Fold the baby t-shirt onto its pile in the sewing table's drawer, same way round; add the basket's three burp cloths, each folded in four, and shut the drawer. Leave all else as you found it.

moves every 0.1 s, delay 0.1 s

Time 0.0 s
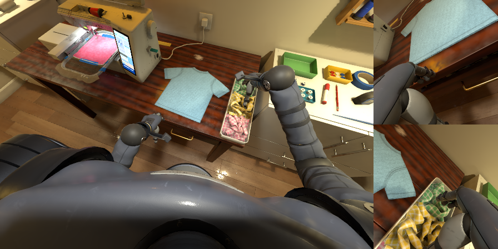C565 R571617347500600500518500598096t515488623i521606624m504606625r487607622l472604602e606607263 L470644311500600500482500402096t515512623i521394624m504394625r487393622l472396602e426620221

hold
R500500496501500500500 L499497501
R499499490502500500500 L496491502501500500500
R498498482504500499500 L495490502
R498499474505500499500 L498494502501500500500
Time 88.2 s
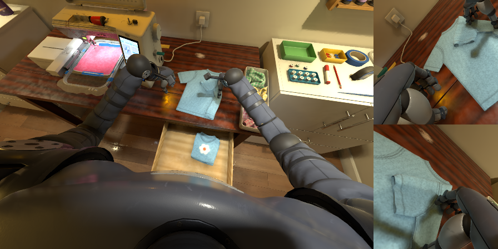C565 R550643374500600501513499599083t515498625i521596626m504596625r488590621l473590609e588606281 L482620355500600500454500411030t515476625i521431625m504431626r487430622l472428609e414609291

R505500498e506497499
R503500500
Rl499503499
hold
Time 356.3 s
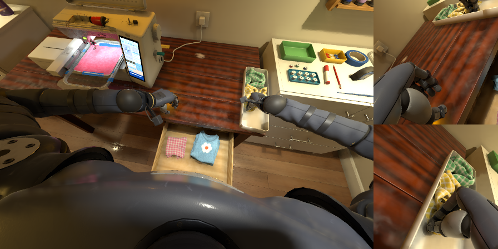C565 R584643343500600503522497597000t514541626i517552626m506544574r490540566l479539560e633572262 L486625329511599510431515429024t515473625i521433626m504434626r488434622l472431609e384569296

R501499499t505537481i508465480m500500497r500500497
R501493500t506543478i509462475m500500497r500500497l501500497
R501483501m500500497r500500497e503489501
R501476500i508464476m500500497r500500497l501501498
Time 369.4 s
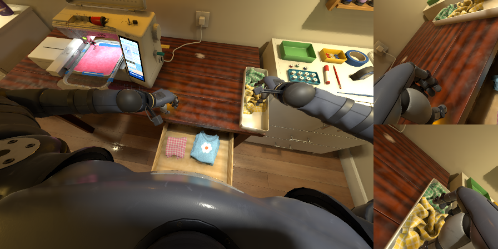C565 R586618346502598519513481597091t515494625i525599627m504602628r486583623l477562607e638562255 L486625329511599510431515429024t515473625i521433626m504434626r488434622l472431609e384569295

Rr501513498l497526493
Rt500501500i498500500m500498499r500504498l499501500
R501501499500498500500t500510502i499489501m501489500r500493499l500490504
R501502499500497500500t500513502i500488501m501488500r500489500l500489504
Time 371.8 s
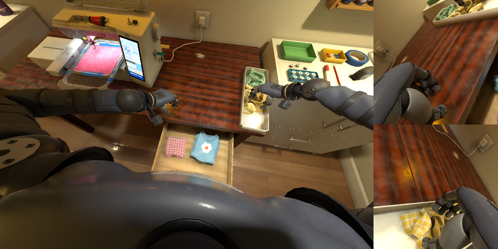C565 R590631343498600503441496580051t515514625i521580625m504580625r487581622l472583609e639556256 L486625329511599510431515429024t515473625i521433626m504434626r488434622l472431609e384569295

R500501500499497500500
R500500500
hold
hold
R501502500500498500500
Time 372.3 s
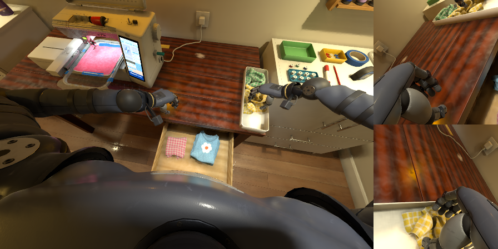C565 R590631343498600502438497578051t515514625i521580625m504580625r487581622l472583609e638557257 L486625329511599510431515429024t515473625i521433626m504434626r488434622l472431609e384569295

R502504501500496500500
R503505502500494500500
R504507503500492500500
R504510503500490500500
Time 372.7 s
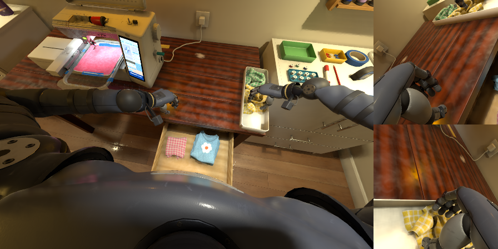C565 R590633343498600502433497574051t515514625i521580625m504580625r487581622l472583609e638558258 L486625329511599510431515429024t515473625i521433626m504434626r488434622l472431609e384569295

R503512502500489500500
R502513501501493500500
R500514500
R500513500
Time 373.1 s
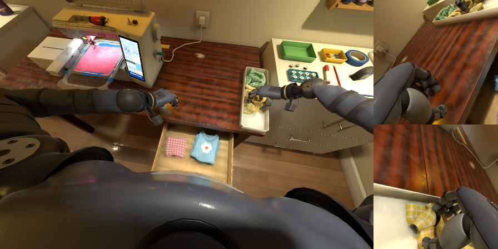C565 R592638344497600502424497564051t515514625i521580625m504580625r487581622l472583609e636562260 L486625329511599510431515429024t515473625i521433626m504434626r488434622l472431609e384569295

R500510500
R500508500e499499503
R500505500e499499503
hold
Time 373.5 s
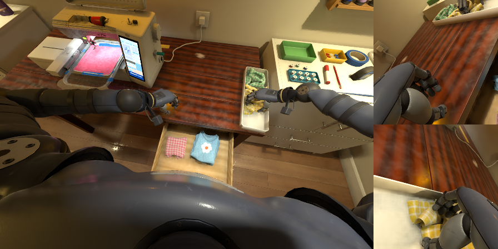C565 R592643344497600502424496564051t515514625i521580625m504580625r487581622l472583609e636563261 L486625329511599510431515429024t515473625i521433626m504434626r488434622l472431609e384569296

hold
R500501499
hold
R500501500t500503500i500497501m500497500r500497500l500498500
Rt500505500i500495501m500495500r500495500l500496500
Ri500495500m500495500r500495500l500496500
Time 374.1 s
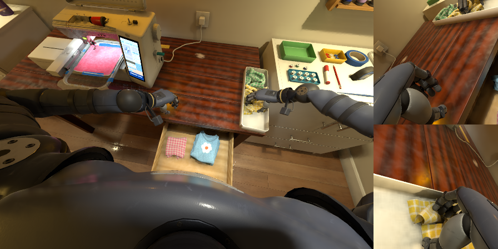C565 R592643344497600502424496564051t515514625i521580625m504579625r487581622l472582609e636564261 L486625329511599510431515429024t515473625i521433626m504434626r488434622l472431609e384569296

Rt500505500i500494500m500495500r500495500l500496500
Rt500505500i500493500m500495500r500494500l500496500
Rt500505500i500494500m500495500r500494500l500496500
Rt500505500i500493500m500495500r500494500l500496500
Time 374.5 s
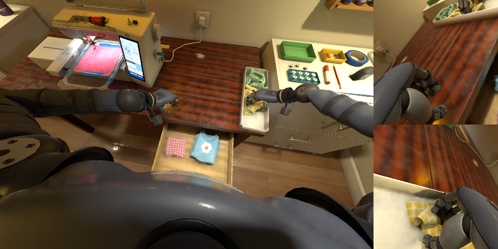C565 R592643344497600502424497564039t515519625i521573626m504573625r487574622l472577609e636564261 L486625329511599510431515429024t515473625i521433626m504434626r488434622l472431609e384569296

Rt500505500i500493500m500495500r500494500l500495500
Rt500505500i500493500m500495500r500494500l500495500
Rt500506500i500493500m500495500r500494500l500495500
Rt500506500i500493500m500495500r500494500l500495500
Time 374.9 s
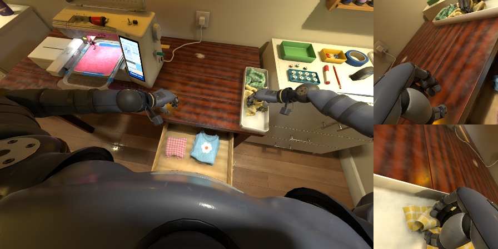C565 R592643345497600502424496564026t515525625i521565626m504566625r487566622l472571609e636564261 L486625329511599510431515429024t515473625i521433626m504434626r488434622l472431609e384569296

Rt500506500i500492500m500495500r500494500l500495500
Rt500506500i500492499m500495500r500494500l500494500
Rt500506500i500491499m500495500r500494499l500494500
Rt501507500i500492499m500495500r500494499l501494500
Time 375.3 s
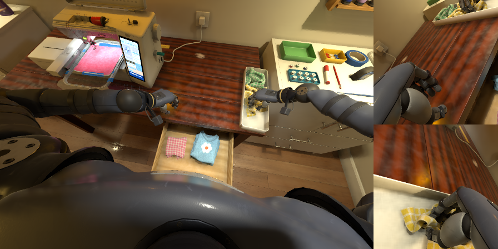C565 R592643345497600503424496564012t514531625i521557626m504560626r487559622l472564609e636564261 L486625329511599510431515429024t515473625i521433626m504434626r488434622l472431609e384569296

Rt501507499i500493498m500494499r500494500l501494500
Rt501508499i500493498m500494500r500495500l500494500
Rt501504499m500494500r500495500l500494500
Ri499498500m500494500r500495500l500494500
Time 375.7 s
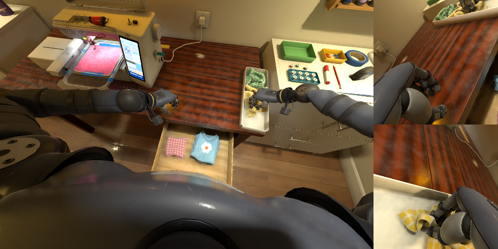C565 R592643345497600503424496564003t514534626i522551626m504554626r487552622l472556609e636564261 L486625329511599510431515429024t515473625i521433626m504434626r488434622l472431609e384569296

Rt501509498i499496499m500497499l500494500
Rt502525491i498489495m500494496
Rt505538483i498482492m501491494
Rt506543478i497478489m501489493
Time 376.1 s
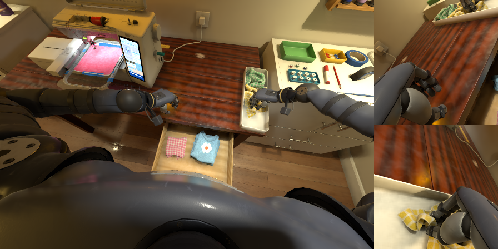C565 R592643345497600503424496564002t514534626i521551626m504552626r487547622l472549610e636564261 L486625329511599510431515429024t515473625i521433626m504434626r488434622l472431609e384569296

Ri498477489
hold
hold
R500495500500501500500t506542478m501487494
R500488500501502501500
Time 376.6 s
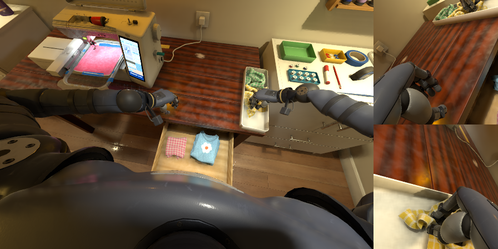C565 R592643345497600502424496564000t514536625i521550626m504553626r487547622l472549610e636564261 L486625329511599510431515429024t515473625i521433626m504434626r488434622l472431609e384569296

R501479501502503502500m501487493
R501472501502504502500
R500464501503505503500
R500459500503506504500
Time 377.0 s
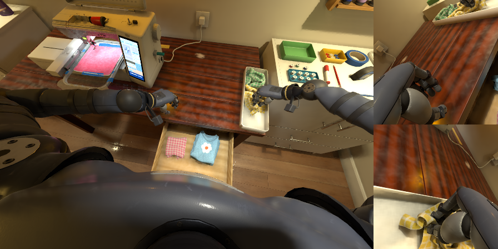C565 R592635345495600505427493568000t514536625i521550626m503553626r487547622l472549610e637560258 L486625329511599510431515429024t515473625i521433626m504434626r488434622l472431609e384569295

R501457501504507504500
R500457501504507504500e506484485
R499457500505506504500e505485485
R499457500506505505500e504489485
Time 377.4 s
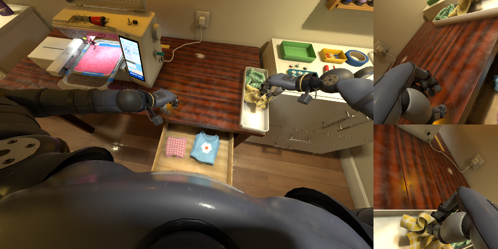C565 R592616345490599511435485574000t514536625i521550626m503553627r487547622l472549610e640554251 L486625329511599510431515429024t515473625i521433626m504434626r488434622l472431609e384569296

R498457500507505505500e504490483
R497457500507505505500
R496457501506505505500t507542478
R495458501506506505500
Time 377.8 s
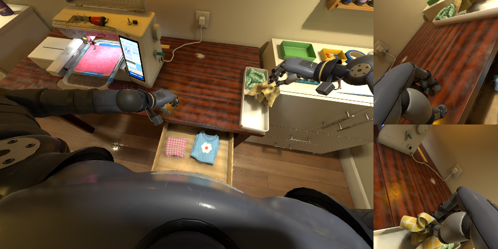C565 R591596346484596523442473577000t513536625i521550626m503553627r487547622l472549610e642549244 L486625329511599510431515429024t515473625i521433626m504434626r488434622l472431609e384569295

R494458501508507506500
R491460501509506506500
R483466502507506505500i497477488
R474471503505505503500
